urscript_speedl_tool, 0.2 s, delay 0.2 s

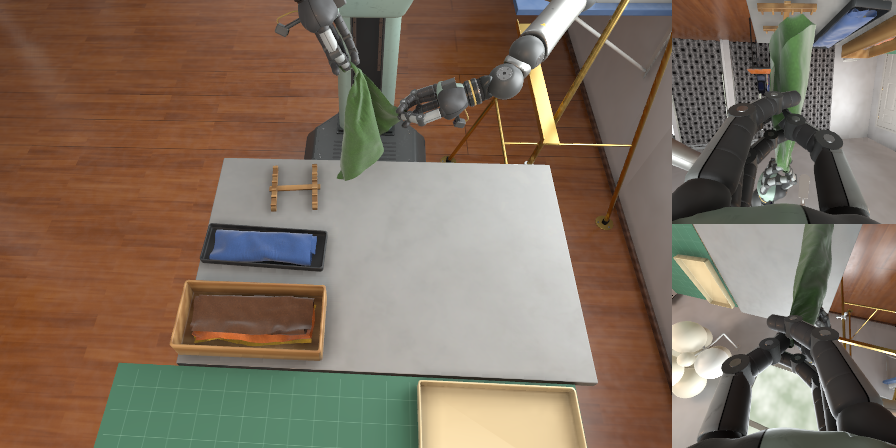R -6 685 839, 45 82 -34, 5 36 93, 0, tips 0 -2 143, 23 -8 143, 0 11 150, -23 -5 143. L 131 852 850, -94 35 -7, 4 -9 -100, 0, tips 0 -2 143, 23 7 143, 0 -14 150, -23 6 143. Base. Camera 1870, -3 84 54, 100 4 0

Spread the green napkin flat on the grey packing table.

speedl(in_tool([-0.017, -0.039, -0.022, -0.01, -0.11, 0.02]), a=5) # right
rq_move(255) # right
set_thumb([0.000, 0.000, 0.000]) # right
set_index([0.000, 0.000, 0.000]) # right
set_middle([0.000, 0.000, 0.000]) # right
set_ring([0.000, 0.000, 0.000]) # right
speedl(in_tool([-0.012, 0.014, 0.080, 0.06, -0.37, -0.13]), a=5) # left
rq_move(254) # left
set_thumb([0.000, 0.000, 0.000]) # left
set_index([0.000, 0.000, 0.000]) # left
set_middle([0.000, 0.000, 0.000]) # left
set_ring([0.000, 0.000, 0.000]) # left
set_base([0.000, 0.000, 0.00])
